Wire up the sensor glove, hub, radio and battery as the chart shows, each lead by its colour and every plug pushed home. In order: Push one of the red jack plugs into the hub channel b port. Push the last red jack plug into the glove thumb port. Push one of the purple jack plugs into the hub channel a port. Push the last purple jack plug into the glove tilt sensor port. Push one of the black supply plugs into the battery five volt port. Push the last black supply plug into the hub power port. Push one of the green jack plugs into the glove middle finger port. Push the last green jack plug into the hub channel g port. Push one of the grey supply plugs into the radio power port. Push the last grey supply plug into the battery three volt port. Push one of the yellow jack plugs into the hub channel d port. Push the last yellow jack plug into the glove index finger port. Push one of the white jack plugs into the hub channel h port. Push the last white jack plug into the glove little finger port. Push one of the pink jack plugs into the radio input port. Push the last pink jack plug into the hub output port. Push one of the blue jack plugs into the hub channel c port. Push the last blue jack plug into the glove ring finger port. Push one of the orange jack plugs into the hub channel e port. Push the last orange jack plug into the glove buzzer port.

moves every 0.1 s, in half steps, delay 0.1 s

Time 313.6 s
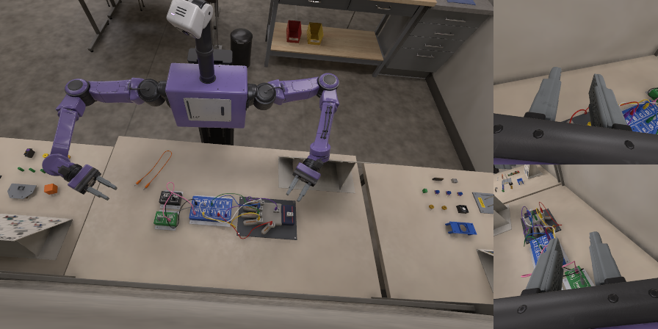C561 R383710334586525456455500411034e337692442 L552710325443524421419500558036e604687449

B500500421
B500500420
B500500421
B500500423
B500500427
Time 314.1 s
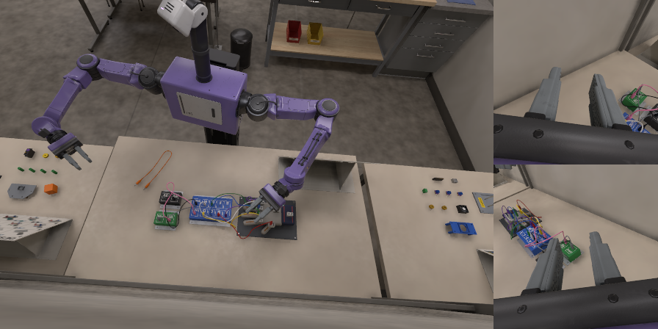C561 R348710368568524431429500430034e338692482 L506711306422524443441500581036e596687411

B500500434
B500500442
R502500499 B500500451
L504500500 B500500461
B500500473
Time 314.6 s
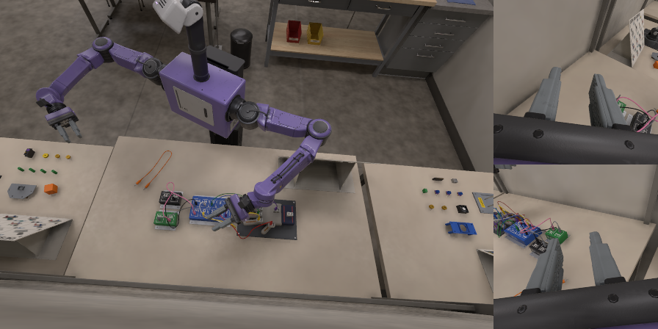C561 R334710392554524420417500444034e345692508 L477711302412524458457500590036e583687387

R503500497 B500500485
L504500500
hold
L502500499
hold
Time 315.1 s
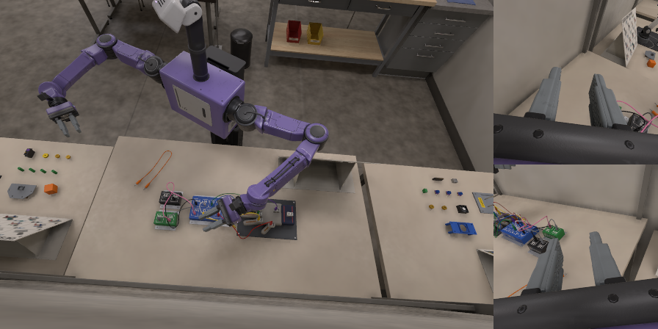C561 R333710394553524419416500445034e346692511 L475711302412524460459500591036e582687384

R500500500
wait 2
L490502511502518504500
L475502527504536509500
L451502546506546513500
L431504562508544512500
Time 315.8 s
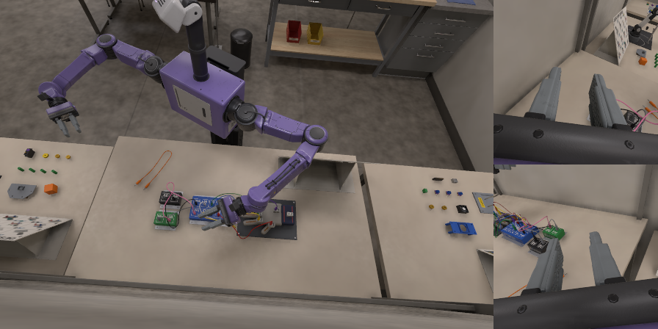C561 R333710394553524419416500445034e346692511 L471711306405521476475497597036e580690381

L412508577509538511500
L399510587511532510500
L392512591511526510500
L392510591511520510500
L393512588512514508500
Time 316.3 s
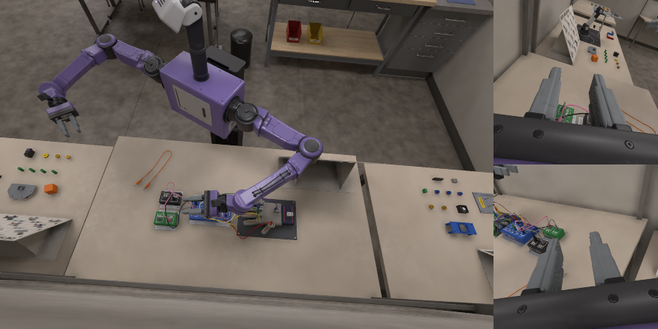C561 R333710394553524419416500445034e346692511 L451713323401514500499488599036e573694369

L393512588512508508500
L393512588513502505500
L392514586512496503500
L393514584513490501500
L394516581513486499500
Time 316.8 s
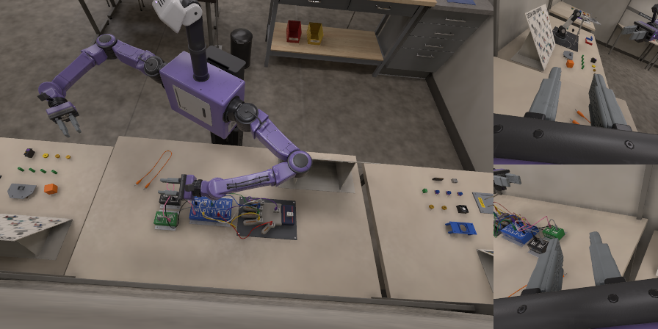C561 R333710394553525419416500445034e346692511 L426716343401509505503479598036e560700355

L394516581511480495500e401548442
L395518578512474492500e378546443
L399522572510468489500e362542448
L409536565510462484500
L425558553510458478500
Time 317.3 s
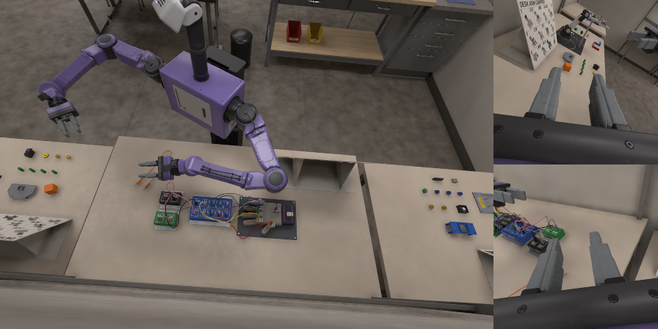C561 R333711394553525419416500445034e346693511 L402720361402515489485470594036e533711343

L443580539510456474500
L462602524508454470500
L478614514505454467500
L490622507504452465500
L495622502503454463500
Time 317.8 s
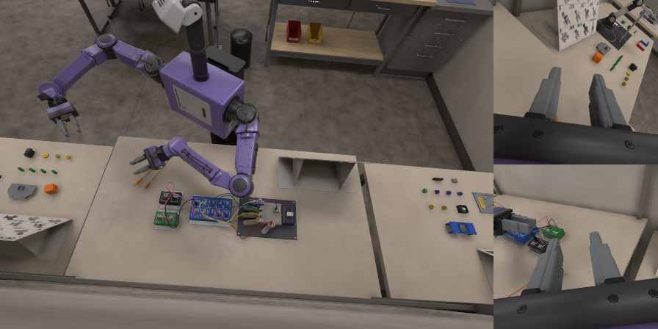C561 R333710394553525419416500445034e346693511 L391741369416536459448472581036e503718344

L500618500502454462500
L502612499500456461500e401518543
L504602500500458461500
L507590501501462462500
L505566502501472473500
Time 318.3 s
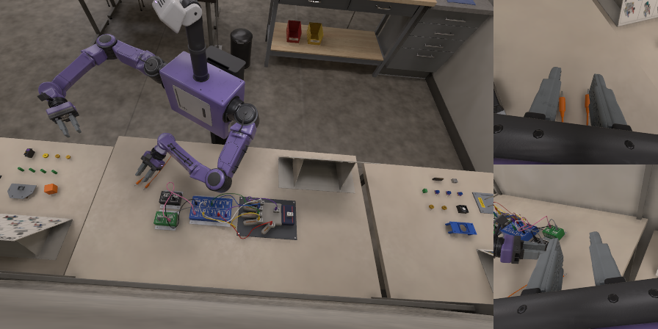C561 R333711394553525419416500445034e346693511 L390767369449557435418492557036e481722353

L503546503500484485500
L501524502
L502510499
hold
hold
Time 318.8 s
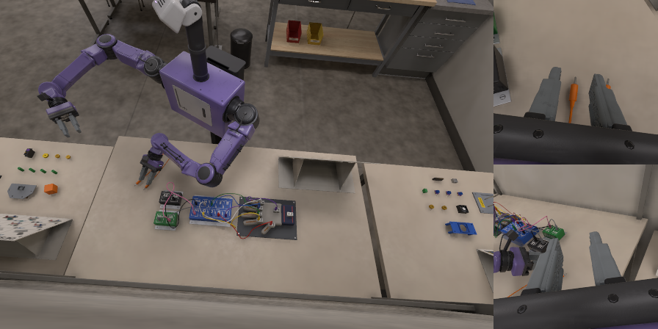C561 R333710394553524419416500445034e346693511 L391775369462561431413500549036e477724357

hold
L496526502503500501488
L492552501
L492564501
L496554502
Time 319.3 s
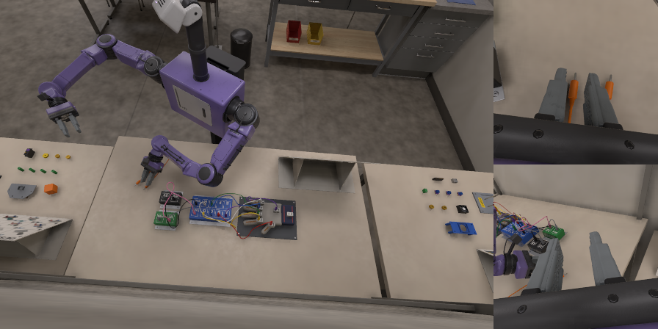C561 R333710394553525419416500445034e346693511 L390782369462562432413500549024e477728359

L501532502
hold
L500502500
hold
R500500500
L500500500500500500476
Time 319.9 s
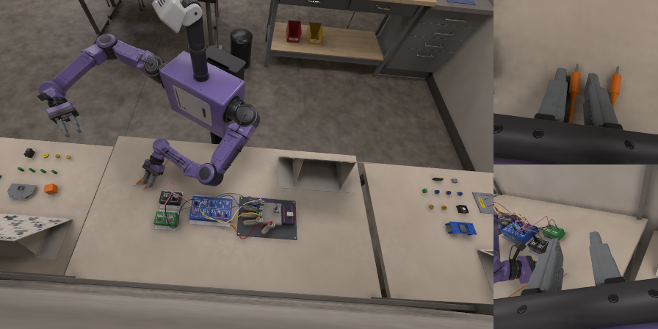C561 R333710394553524419416500445034e346693511 L390786369461562432413500549024e477730360

hold
hold
hold
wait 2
L500492500
L500478500
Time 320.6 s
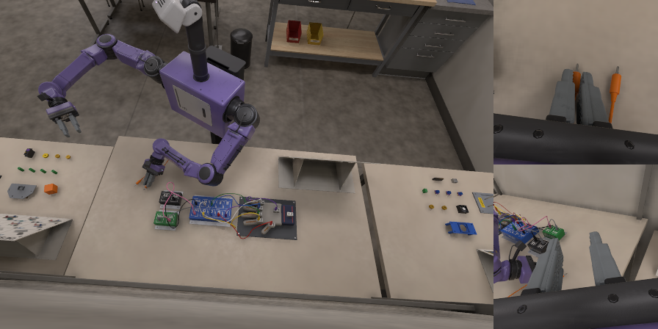C561 R333711394553524419416500445034e346693511 L390786369461562431413500549010e477730360

L497450497499500498500
L491426495501502497500
L481398493510502508500e508464474
L472378491521504521500e524472470
L462364489526504528500e526476471
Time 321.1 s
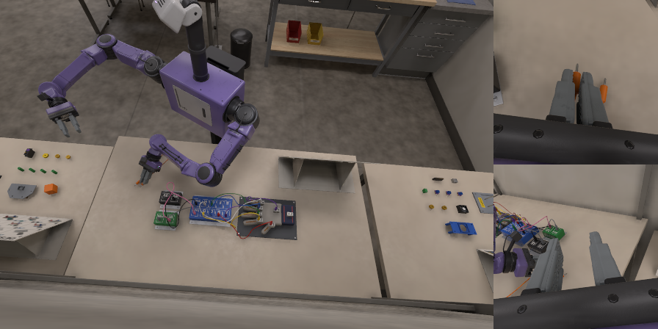C561 R333711394553524419416500445034e346692511 L387771369459563434413495550010e478723356

L457358487525506526500e518474477
L454354486523508522500e506470484
L454352486522508521500e499468487
L458352484520508520500
L464352479518510516500
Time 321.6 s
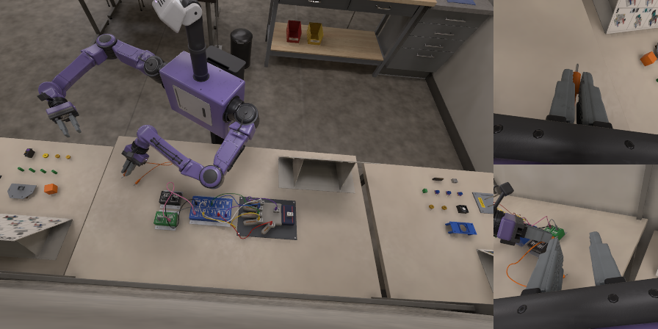C561 R333711394553524419416500445034e346693511 L376735365443566451420468551010e480716351

L470352476517510514500
L473350475516510510500
L474348472513512509500
L474346472510512507500e474434505
L474348481508512503500
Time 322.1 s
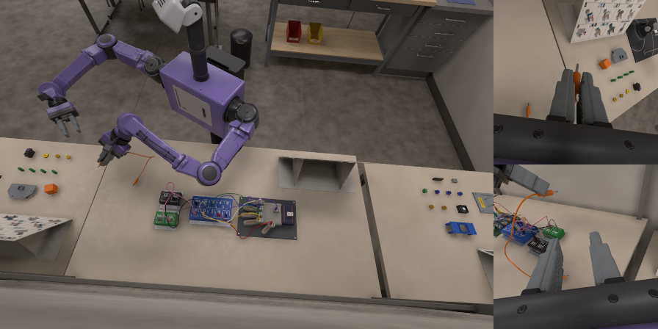C561 R333710394553524419416500445034e346693511 L370704360434566463427456552010e475702351

L473352493507512501500
L474364512505514498500
L478384530503514497500
L487418550501514493500
L495448562500516491500
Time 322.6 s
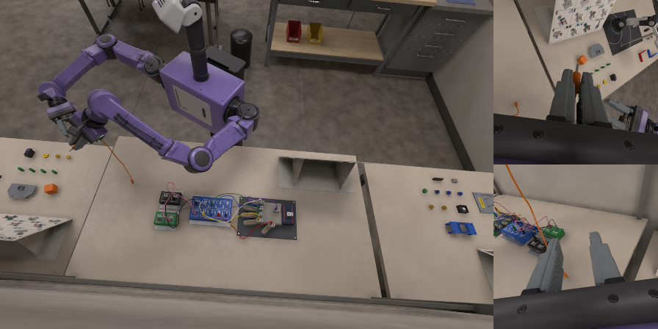C561 R333711394553524419416500445034e346693511 L364671363432569474432455558010e467682357

L506478567499516487500
L519496566498518486500
L535508563497518484500
L549510564497518479500
L561510567496518476500
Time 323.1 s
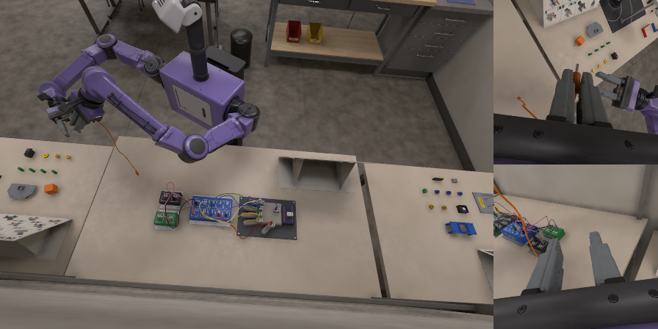C561 R333711394553524419416500445034e346693511 L369670378438576482436464568010e466676360

L572510571495518474500e514478496
L582514570494520472500
L593514565495522469500
L609516552494522468500
L623514539494522468500
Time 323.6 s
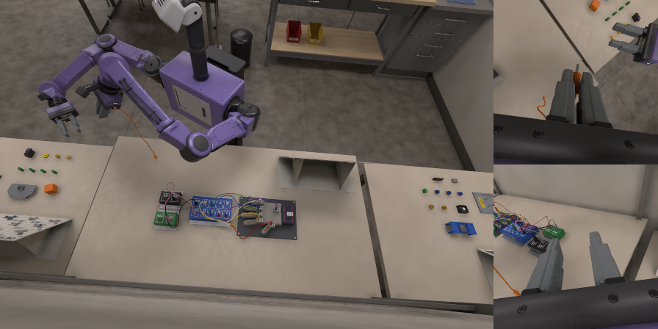C561 R333711394553524419416500445034e346692511 L386672392451586486442479578010e471670358

L636516524495522465500
L643514516494524463500
L639516512494524463500e575460477
L632516511495524460500e578452484
L617514511495524460500e573448496
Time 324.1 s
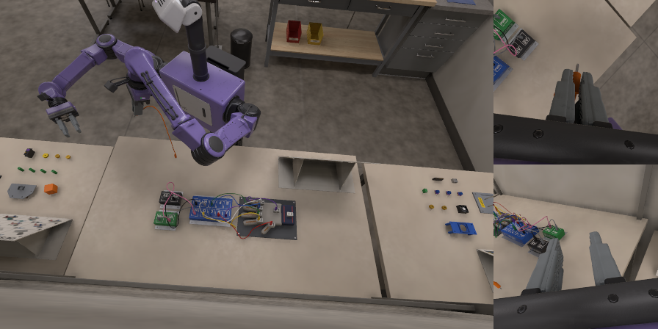C561 R333711394553524419416500445034e346693511 L416676397472595489454497589010e486662352

L602514511495526460500e561450503
L591522512497526460500e546462505
L583532509498526461500e542468505
L579550500498526461500e541482499
L578568484498526461500
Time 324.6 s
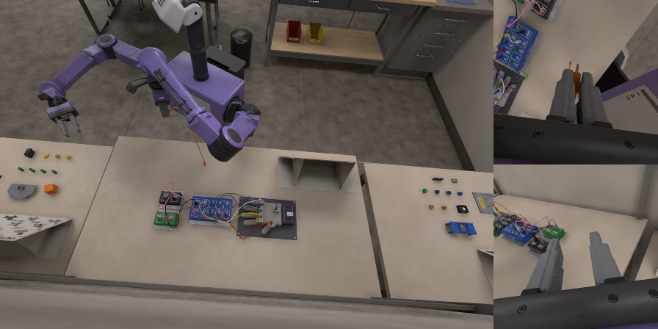C561 R333710394553524419416500445034e346692511 L438681400500599488475511596010e498654353

L580584464500526461500
L580592444501524462500
L580596424501524464500
L580596411502526466500
L581592406502526466500
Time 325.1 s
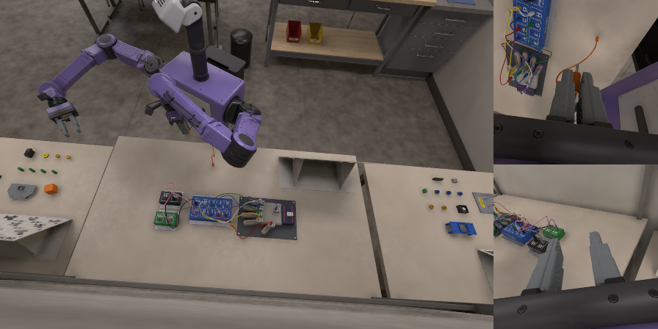C561 R333711394553524419416500445034e346692511 L457701389526595486499515599010e512660347

L580590405503526468500
L578590405504526470500
L578590405505526472500
L578590405503526472500
L578590405504526474500
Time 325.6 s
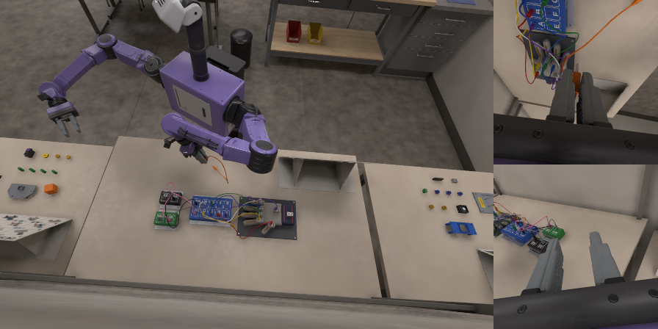C561 R333711394553524419416500445034e346692511 L475722367546587483522508597010e529664347

L574590407505526476500
L570590411506526480500
L560590420505526482500e531534497
L549590434503524488500
L533592452499522494500
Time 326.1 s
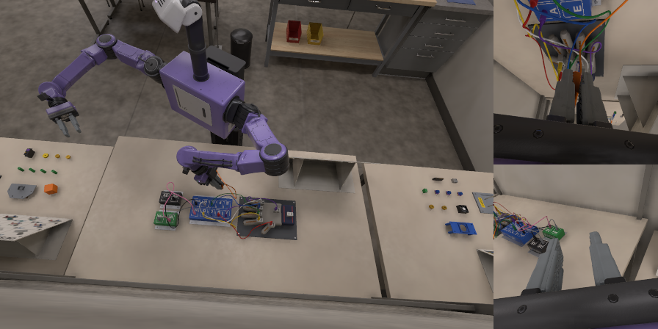C561 R333710394553524419416500445034e346692511 L491743348556579477541497591010e538670346

L519590469497520497500
L506588484495518502500
L500584491495516504500
L498574495496510506500
L499560498
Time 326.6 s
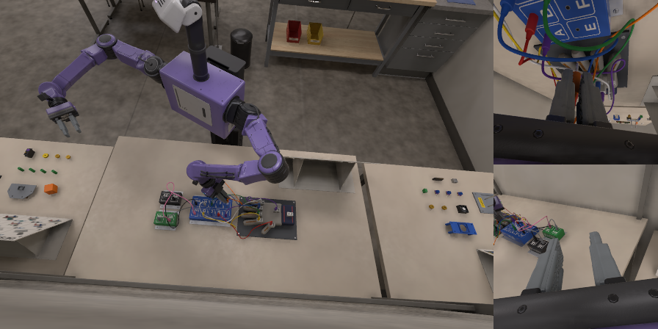C561 R333711394553525419416500445034e346692511 L495765342553578467554499584010e535679343

L500540500499502503500
L498524501
L498512501
hold
hold
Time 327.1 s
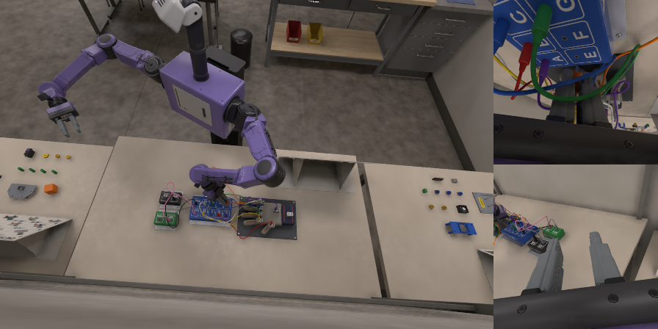C561 R333711394553524419416500445034e346692511 L494771342552579466555500584010e534682342

hold
L498504496
L496508495
L497510497
L497510499
L500510500
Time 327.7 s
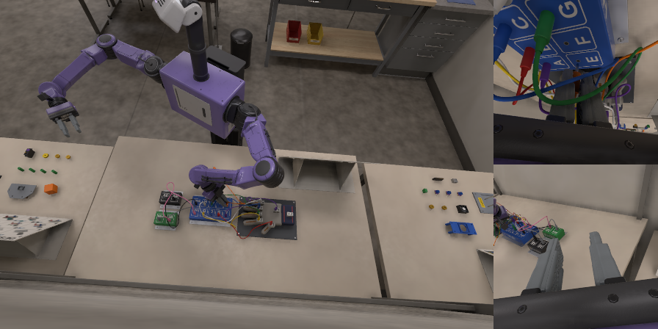C561 R333711394553524419416500445034e346692511 L494773342552579466555500584010e533683342

L500510500
hold
hold
hold
L500512500
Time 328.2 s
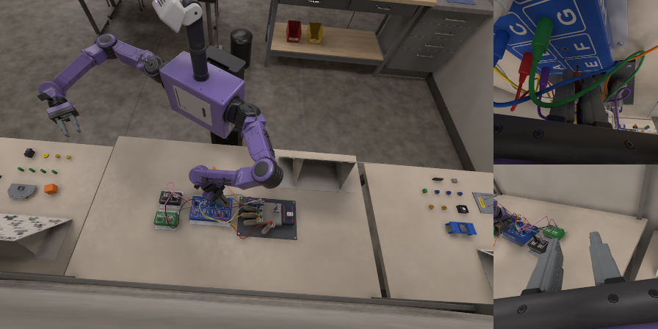C561 R333710394553524419416500445034e346692511 L494774342552578466555500584010e532684341

L500520500
L502526499
L502524499
L501522497
hold
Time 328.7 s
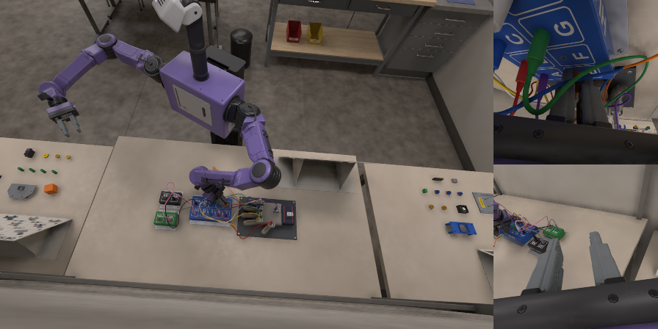C561 R333710395553524419416500445034e346692511 L494777342553578465555500584010e530685341

hold
hold
L501506497
L502498499
L502496499
hold
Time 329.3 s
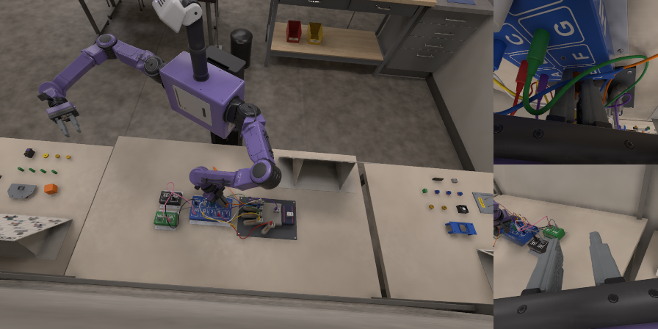C561 R333711394553525419416500445034e346693511 L494777342552579466555500584010e531685341

hold
hold
hold
L499498498
L499498498499500498510e502506499
L499498498499500498509e502506499
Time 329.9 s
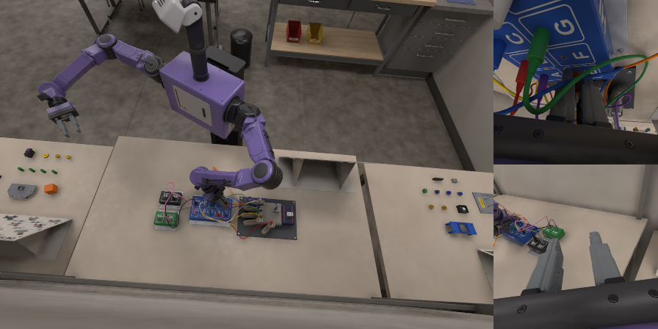C561 R333710394553524419416500445034e346692511 L494776342551579466555500584020e532685341

Le502504499
L500502500
hold
L497494503
L492484506
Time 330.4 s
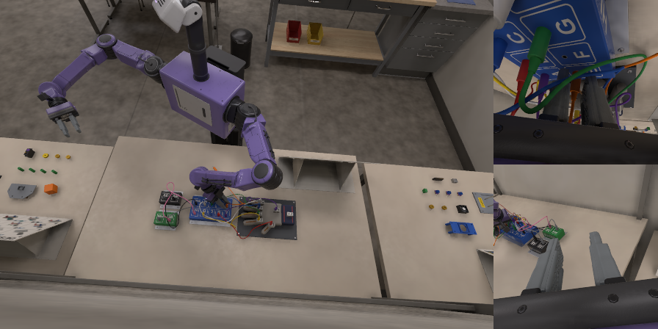C561 R333711394553524419416500445034e346692511 L494776342552579466555500584019e532686341

L483468512
L474454516
L466436522
L463424525
L466412522
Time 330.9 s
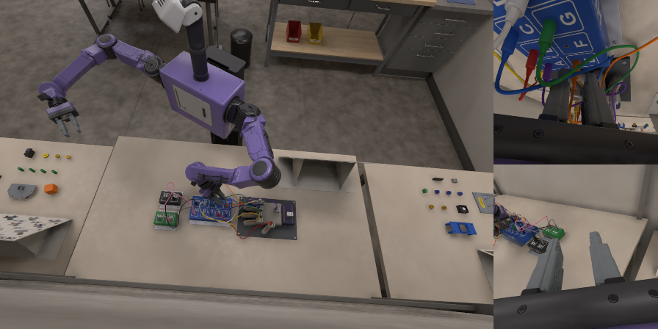C561 R333711394553524419416500445034e346692511 L489766345552579466555500584019e528679341

L473404519
L483402512
L492408506
L497428503
L500450500
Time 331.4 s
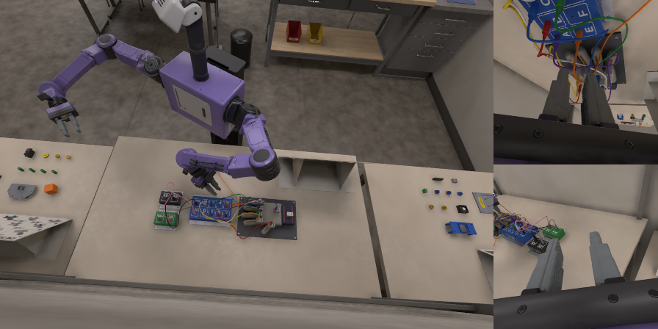C561 R333710394553524419416500445034e346692511 L484745348551579466555500583019e529667345

L500474500
hold
hold
hold
R500494500 L500496500
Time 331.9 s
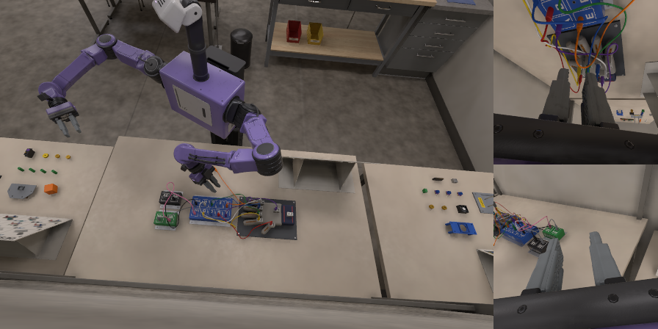C561 R333711394553524419416500445034e346692511 L484740348552579466555499584019e530665346

R500482500e500482500 L500482500e504490498
R500464500e500466500 L500464500e504472498
R501450502e500454500 L502450499e504456500
R501442502e500454500 L502446499e503448503
R500448500e500454500 L501448502e503450501
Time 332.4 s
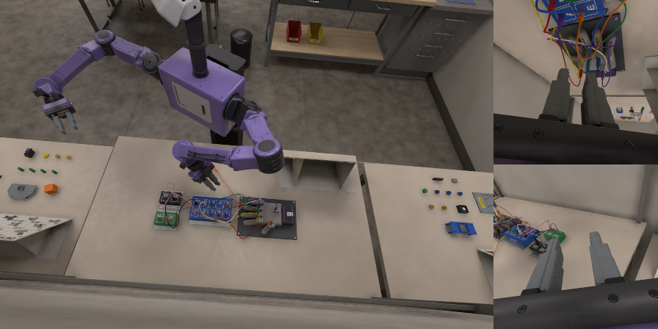C561 R333701394553524419416500445034e346685511 L484731348552579466555500584019e531659346

R500460500e500454500 L500460500e499456498
R500478500e500464500 L500476500e496470495
hold
hold
hold
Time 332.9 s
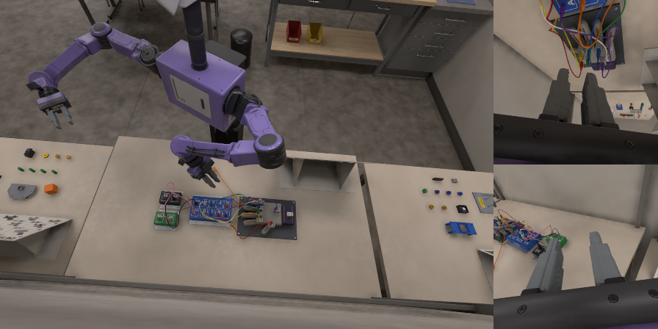C561 R333697394553525419416500445034e346679511 L484727348552578466555499584019e530653346

hold
hold
L502504510517498490504
L505510520537496481513
L505520535555496482500
L504530547564496491504
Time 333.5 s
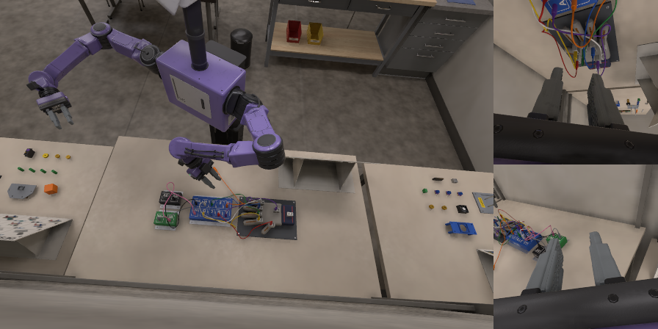C561 R333697394553524419416500445034e346679511 L484728351558578478553484583032e528654345

L500540559568496504500
L499544566566496514500
L498548569564496524500
R502500499 L496548570560496530500
L494548569555496534500
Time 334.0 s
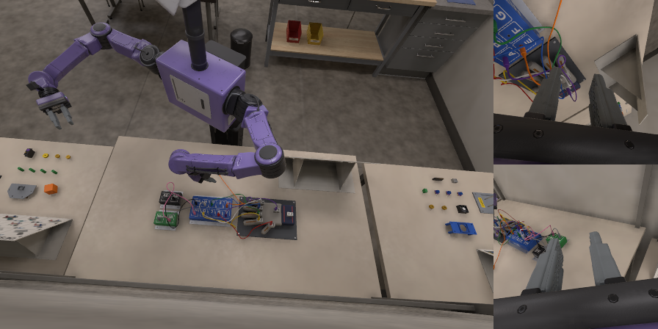C561 R333697394553525419416500445034e346679511 L484737365552582522554448566036e536667343

L493546567550496539500
L492546565544496544500
L492546565539494548500
L491546563535494552500
L490546560530492552500
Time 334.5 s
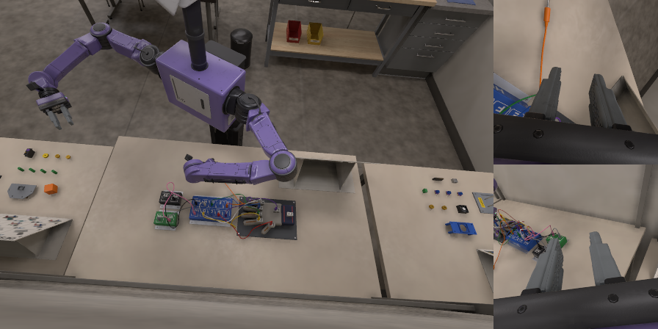C561 R333697394553524419416500445034e346679511 L482748380525581553570447548036e550680348

L490548555524492553500
L488552551519490553500
L488554547515486553500
L488556543510484551500
L490558537506480548500
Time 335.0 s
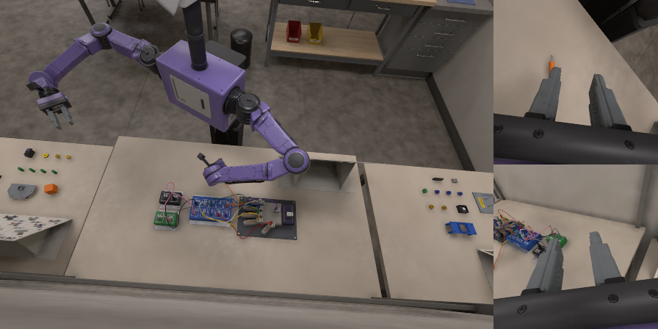C561 R333697394553524419416500445034e346679511 L479760392488573567584471546036e564686358

L490560531503478545500
L489558520498474538500
L492552510493474529500
L495538504496480521500
L499526503500490515500
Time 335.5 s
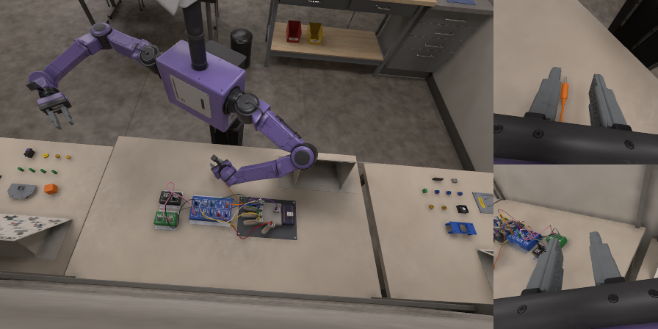C561 R333697394553524419416500445034e346679511 L477773397454564562579498561036e569688364

L498514501
hold
hold
hold
L497526499500500500488
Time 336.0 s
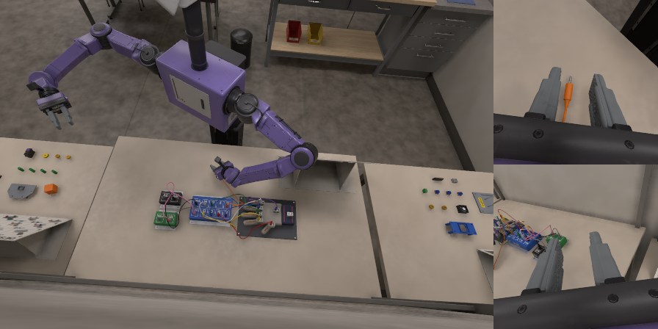C561 R333697394553524419416500445034e346679511 L477775397451561562578500562036e569688364

L494550496
L494562496500502500500
R499500498 L497552497
L500534500
hold
